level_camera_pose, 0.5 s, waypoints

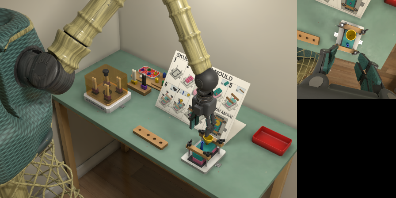R 213 1030 1171, 1 100 1, 76 0 -65, 60. Base. Camera 1230, 0 60 80, 100 0 0
R553757543501600501576500435060 B500500500

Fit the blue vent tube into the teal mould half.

R553755543501600500576500435060
